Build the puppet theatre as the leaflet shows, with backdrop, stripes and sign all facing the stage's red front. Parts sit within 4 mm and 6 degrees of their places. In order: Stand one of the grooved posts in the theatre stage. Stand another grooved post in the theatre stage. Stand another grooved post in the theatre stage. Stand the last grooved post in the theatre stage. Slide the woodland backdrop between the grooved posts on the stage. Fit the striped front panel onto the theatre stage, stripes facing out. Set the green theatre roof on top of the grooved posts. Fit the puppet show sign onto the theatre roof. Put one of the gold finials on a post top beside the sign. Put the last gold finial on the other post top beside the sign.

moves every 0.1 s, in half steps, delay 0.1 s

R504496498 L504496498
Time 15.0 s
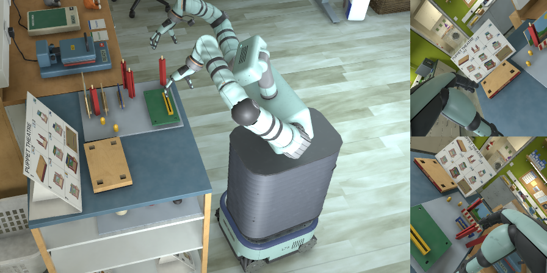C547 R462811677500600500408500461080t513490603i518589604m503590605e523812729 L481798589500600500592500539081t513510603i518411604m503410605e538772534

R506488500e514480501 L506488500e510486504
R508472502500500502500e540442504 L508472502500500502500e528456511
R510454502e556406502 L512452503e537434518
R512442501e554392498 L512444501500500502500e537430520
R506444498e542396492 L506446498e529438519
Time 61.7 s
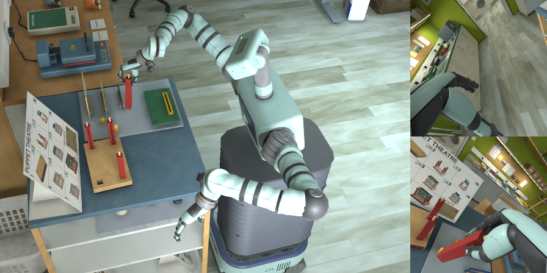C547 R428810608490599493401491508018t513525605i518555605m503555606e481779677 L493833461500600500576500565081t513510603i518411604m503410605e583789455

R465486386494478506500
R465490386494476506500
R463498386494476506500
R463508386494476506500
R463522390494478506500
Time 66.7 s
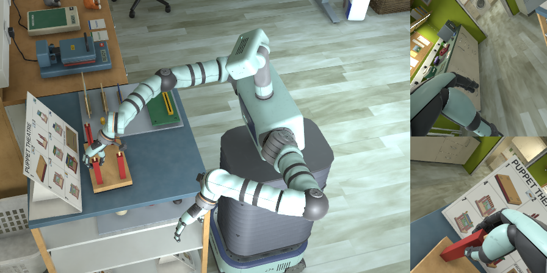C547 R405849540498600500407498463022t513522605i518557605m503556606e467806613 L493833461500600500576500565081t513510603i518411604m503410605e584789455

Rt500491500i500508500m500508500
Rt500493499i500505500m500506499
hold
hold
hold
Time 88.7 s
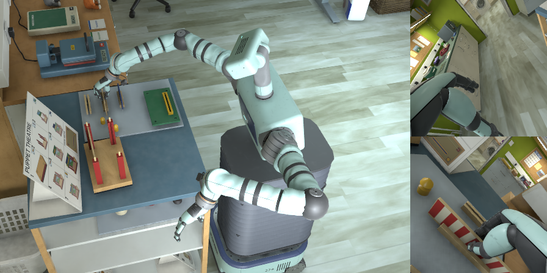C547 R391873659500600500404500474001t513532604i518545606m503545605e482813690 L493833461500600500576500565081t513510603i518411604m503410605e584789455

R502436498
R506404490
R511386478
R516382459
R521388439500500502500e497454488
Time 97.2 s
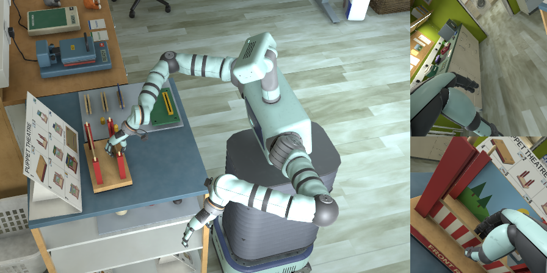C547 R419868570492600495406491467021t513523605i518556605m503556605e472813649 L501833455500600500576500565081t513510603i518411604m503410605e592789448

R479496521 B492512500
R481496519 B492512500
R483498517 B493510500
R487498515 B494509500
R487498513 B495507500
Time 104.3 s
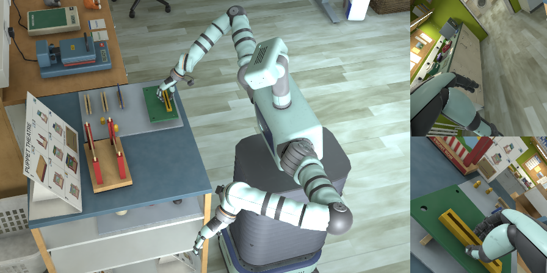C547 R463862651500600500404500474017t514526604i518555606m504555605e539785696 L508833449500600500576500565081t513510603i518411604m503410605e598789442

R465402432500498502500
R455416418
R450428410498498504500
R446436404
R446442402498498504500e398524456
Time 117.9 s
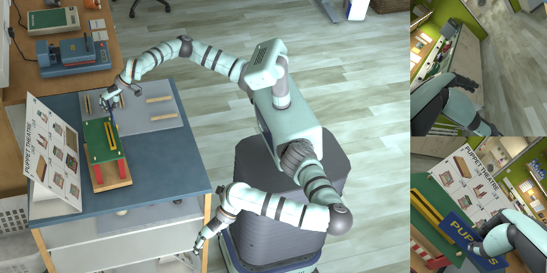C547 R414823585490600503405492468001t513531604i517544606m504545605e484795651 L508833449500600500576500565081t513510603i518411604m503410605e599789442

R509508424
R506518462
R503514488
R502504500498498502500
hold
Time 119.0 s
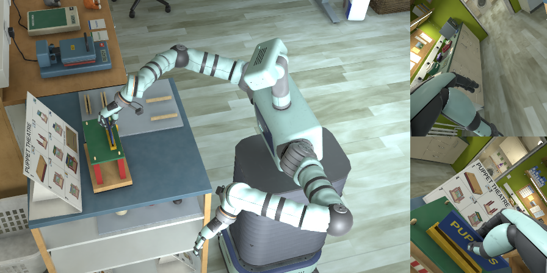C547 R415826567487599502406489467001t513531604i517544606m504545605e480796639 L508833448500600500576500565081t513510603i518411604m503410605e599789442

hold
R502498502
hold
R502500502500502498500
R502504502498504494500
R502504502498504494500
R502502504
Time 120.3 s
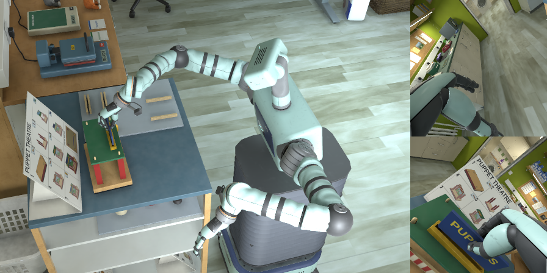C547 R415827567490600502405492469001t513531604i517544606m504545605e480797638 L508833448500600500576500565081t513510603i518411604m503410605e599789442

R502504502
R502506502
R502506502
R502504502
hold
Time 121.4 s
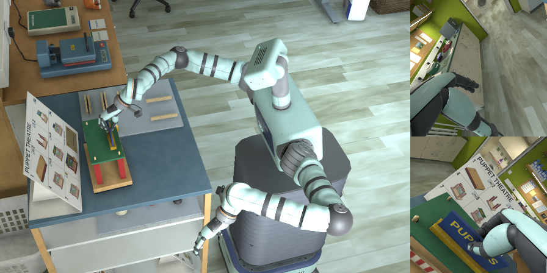C547 R415831568491600499405491470001t513531604i517544606m504545605e480798640 L508833448500600500576500565081t513510603i518411604m503410605e599789442

R502504504494500500500
R502504502494500498500
R502506502
R502508502
R502504504
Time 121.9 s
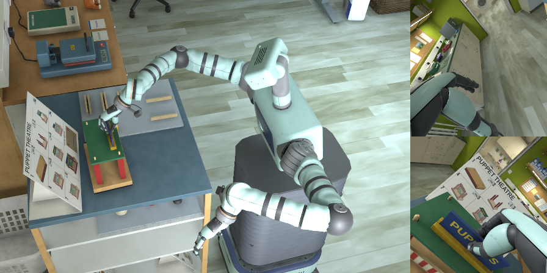C547 R415833568492600495405491471001t513532604i517544606m504545605e480800641 L508833448500600500576500565081t513510603i518411604m503410605e599789442

hold
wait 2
Rt501505498i500496499m500499499
Rt499500500i500501500m500499500
Rt500499500m500501500
Rt500499500i500502500m500502500
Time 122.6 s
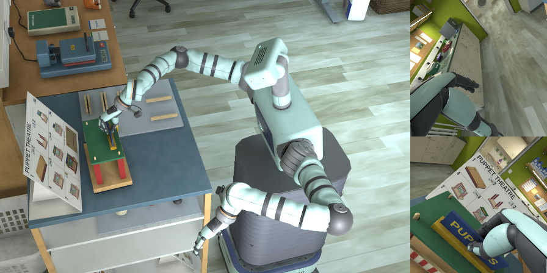C547 R415833568492600495405491471002t512530605i517544606m504546605e480800641 L508833448500600500576500565081t513510603i518411604m503410605e599789442

Rt500499500i500503501m500503500
Rt500498499i500507501m500504500
R502498502t500492499i500515499m500509500
Rt500489500i500515499m500511501
Rt500493501i500512499
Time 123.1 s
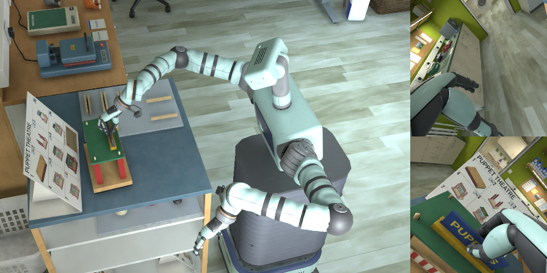C547 R415833568492600495405491471015t512525604i517552607m504552605e480800641 L508833448500600500576500565081t513510603i518411604m503410605e599789442

Rt500497500i501505499
hold
hold
hold
hold
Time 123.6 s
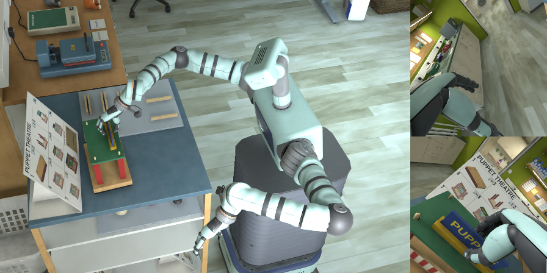C547 R415833568492600495405491471027t512520604i518559605m504559606e480800641 L508833448500600500576500565081t513510603i518411604m503410605e599789442

hold
hold
R502468502t500494500i500505500m500506499
R500442506t500492500i500507500m500508499
R495438524m500507500
R486452549500500498500
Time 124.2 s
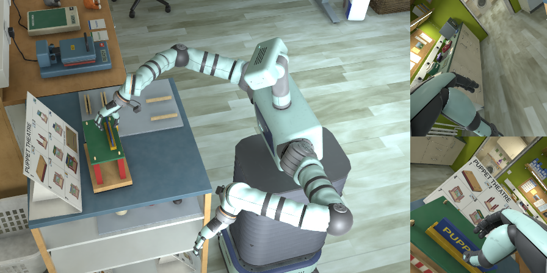C547 R414824570492600495405491471039t512514604i518565605m504566605e480796641 L508833448500600500576500565081t513510603i518411604m503410605e599789442

R473486579502500496500
R464522603502502496500
R461548610502502496500
R461560608502502496500
R463566607504502496500
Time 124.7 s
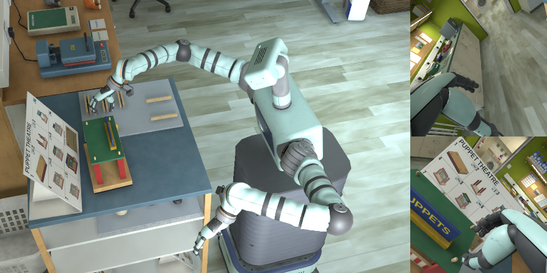C547 R405831596496600497404495472042t512512604i518566605m503567605e483801654 L508833449500600500576500565081t513510603i518411604m503410605e599789442

R466570603504502496500
R468576595e509532524
R470582589502502498500
R475590577502502498500
R479594561502502498500
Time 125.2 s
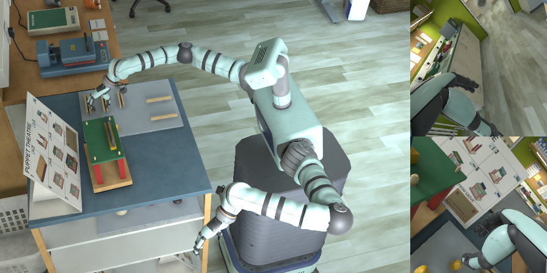C547 R396854621499600499404499473042t512512604i518566605m503567605e486811660 L508833449500600500576500565081t513510603i518411604m503410605e599789442

R488580538
R497556516
R502528504
hold
hold
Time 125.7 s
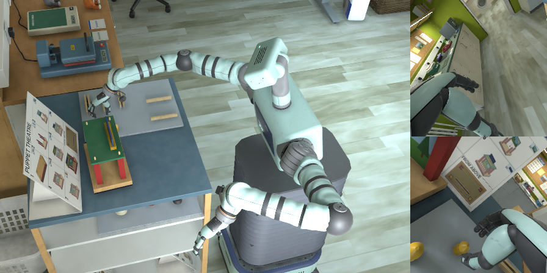C547 R394868626500600500404500473042t512512604i518566605m503567605e486818660 L508833449500600500576500565081t513510603i518411604m503410605e599789442

hold
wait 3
R504496498
hold
hold
hold
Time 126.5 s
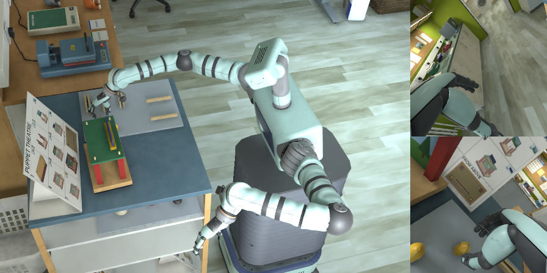C547 R394868626500600500404500473042t512512604i518566605m503567605e486818660 L508833449500600500576500565081t513510603i518411604m503410605e599789442

R502516500500500498500t500505501i500495500m500495500
R502536500
R502544500t500505500i500495500m500495500
R504538502t500505500i500495500m500495500
R504520500t500505500i500495500m500495500
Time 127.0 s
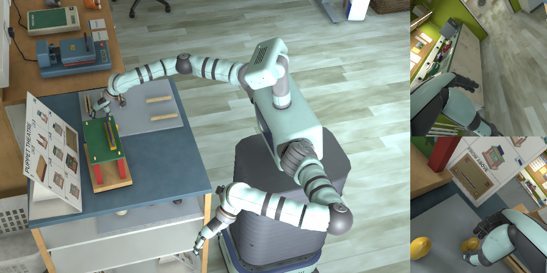C547 R394877626501600500404501473031t512518605i518561605m504561605e485822658 L508833449500600500576500565081t513510603i518411604m503410605e599789442

Ri500495500m500495500
Rt500505500i500495500m500494500
Rt500505500i500495500m500494500
R502498502t500505500i500495500m500494500
Rt500505500i500495500m500494500
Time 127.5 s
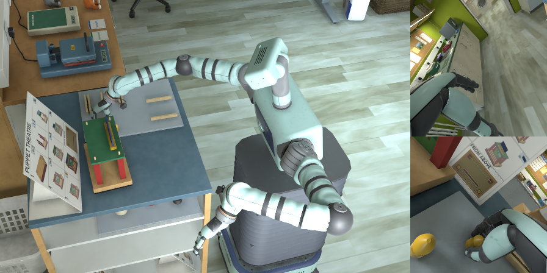C547 R394878626500600500404500473017t513524605i518554605m504553606e485823658 L508833449500600500576500565081t513510603i518411604m503410605e599789442

Rt500501500i500495500m500496500
Rt500504499i500498499m500499499
Rt501508497i499497498m500498498
Rt501512496i499496498m500497498
Rt501511497i499495498
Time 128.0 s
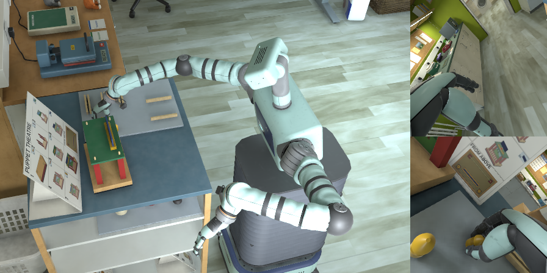C547 R394878626500600500404501473013t513526604i518551605m503551605e485823658 L508833449500600500576500565081t513510603i518411604m503410605e599789442

Ri500494498
hold
Rt500509497
Ri499495499
hold
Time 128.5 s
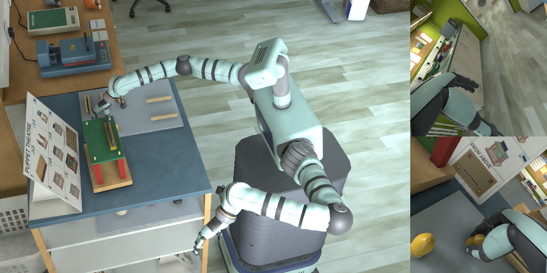C547 R394878626500600500404501473012t513527604i518551605m503551605e485823658 L508833449500600500576500565081t513510603i518411604m503410605e599789442

hold
R504496500
hold
hold
R502474500
R504446496
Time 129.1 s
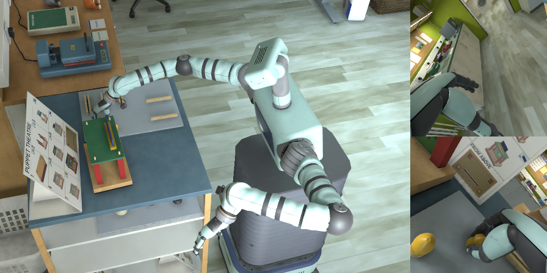C547 R394877626501600500404501473012t513527604i517552605m503552606e485822658 L508833449500600500576500565081t513510603i518411604m503410605e599789442

R511418486
R515400477500498502500
R522396463e504448506
R530400449498498502500
R535406437498496504500
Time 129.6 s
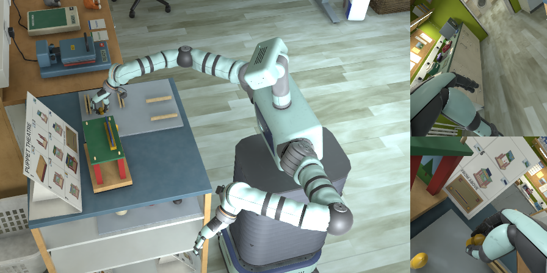C547 R398854619499600500404499473012t513527604i517552605m503552606e486809661 L508833449500600500576500565081t513510603i518411604m503410605e599789442

R539412432498496504500
R543420426498496504500
R543428422
R539444428498498502500
R535462437496496502500
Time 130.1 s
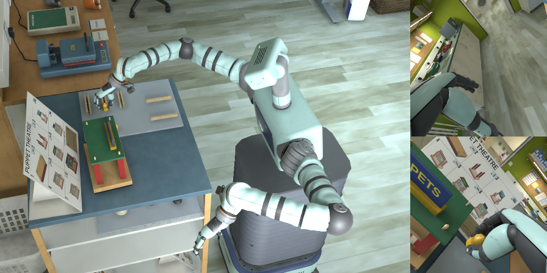C547 R408832599495600499405495470012t513527604i517552605m503552606e485800658 L508833449500600500576500565081t513510603i518411604m503410605e599789442

R524490461498498502500
R513512483
R506512496
R502504500498498500500
hold
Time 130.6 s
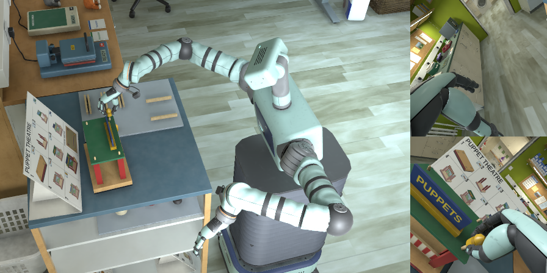C547 R412832592494600498405494469012t513527604i517552605m503552606e485801657 L508833449500600500576500565081t513510603i518411604m503410605e599789442

hold
R504496502
hold
R502500502
R500506502502502500500
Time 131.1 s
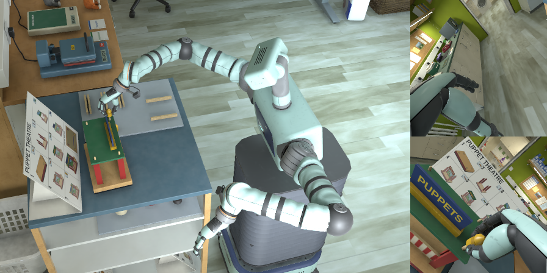C547 R412832591494600497405493468012t513527604i517552605m503552606e485801657 L508833448500600500576500565081t513510603i518411604m503410605e599789442

R502510500504502500500
R502510500
R502510502
R502508502
R502508502
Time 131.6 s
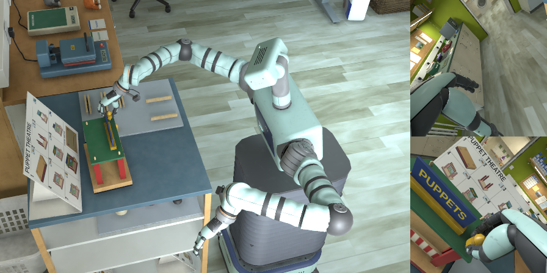C547 R412835591494600499405494469012t513527604i517552605m503552606e484802657 L508833448500600500576500565081t513510603i518411604m503410605e599789442

R502508502
R502506502
hold
hold
hold
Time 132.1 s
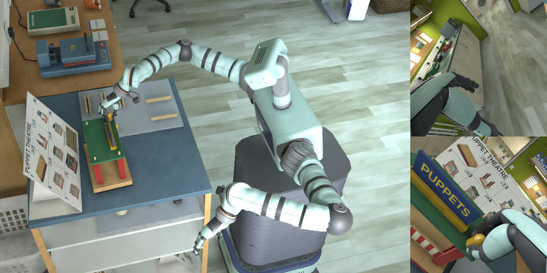C547 R412838592494600499405494469012t513527604i517552605m503552606e484803657 L508833448500600500576500565081t513510603i518411604m503410605e599789442

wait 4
Rt501504499i500497499m500498499
Rt500501500i500499500m500499500
Rt500499500i500501500m500501500
Rt500499500i500502500m500502500
Rt500498500i500503500m500503500
Rt500497500i500503500m500503500
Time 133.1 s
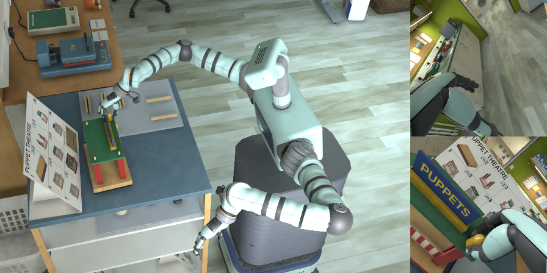C547 R412838592494600499405494469016t513525604i518553606m503553606e484803657 L508833448500600500576500565081t513510603i518411604m503410605e599789442

Rt500491500i500509500m500509500
Rt500491500i500510500m500510500
hold
hold
hold
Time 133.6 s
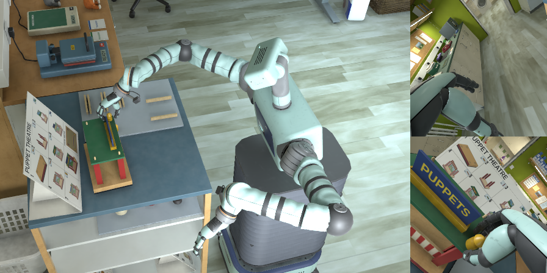C547 R412838592494600499405494469036t513516604i518564606m503564606e484803657 L508833448500600500576500565081t513510603i518411604m503410605e599789442

hold
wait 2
R502474502t500497500i500502499m501502499
R502450504
R503440512i500502500e502472496
R501446524500500498500m500501500e506474502
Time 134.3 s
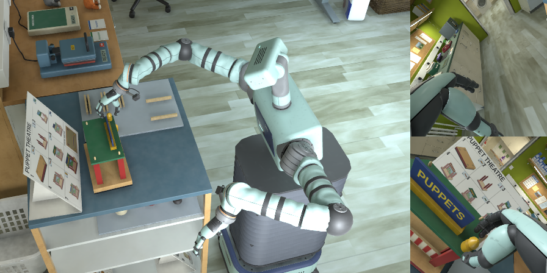C547 R412831592494600499405494469041t513513604i518566605m504566605e485799657 L508833449500600500576500565081t513510603i518411604m503410605e599789442

R498478550500502496500
R495516572500504494500
R495554578502504494500
R495580572502504496500
R496596554500504498500
